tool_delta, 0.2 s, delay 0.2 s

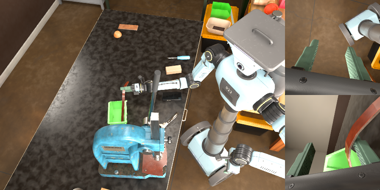R -249 1417 950, -100 2 -6, -1 92 39, 68. L 337 1250 344, -10 99 4, 28 -1 96, 51. Camera 1537, -6 84 53, 100 8 0

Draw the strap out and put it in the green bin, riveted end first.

R523447453501500500500 L500500500
